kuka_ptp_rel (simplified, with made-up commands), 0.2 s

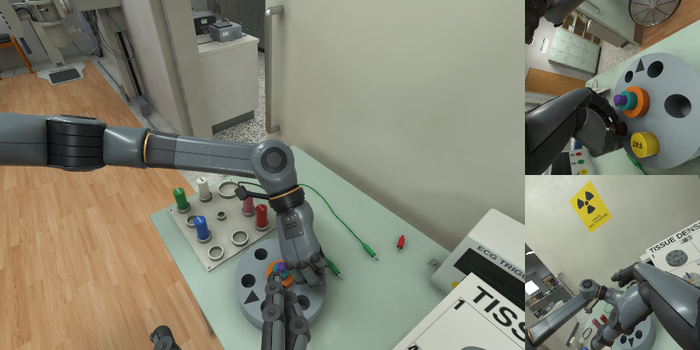R joints -5 36 4 120 -92 44 -151, 492 -121 280, 11 95 -29, 99 -9 11, 96, tips 17 -13 122, 29 106 123, 6 107 125, -18 107 121. L joints 59 22 -49 42 -80 61 66, 676 -25 76, 44 -18 -88, 42 91 2, 25, tips 17 -24 123, 25 -66 124, 6 -65 125, -14 -43 56. Torso joints 716. Base. Camera 489 -230 554, 29 68 -67, 91 -41 -2

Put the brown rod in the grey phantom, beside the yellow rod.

L: PTP_REL {A1 0.60, A2 1.72, A3 0.09, A4 2.62, A5 -0.05, A6 0.93, A7 2.17}
L: GRIP(44.6)
L: SET_thumb({thumb_x 0.0, thumb_y 7.3, thumb_z 0.0})
L: SET_index({index_x 0.7, index_y -8.8, index_z 0.0})
L: SET_middle({middle_x 0.0, middle_y -9.9, middle_z -0.5})
L: SET_ring({ring_x 0.0, ring_y 0.7, ring_z 4.3})
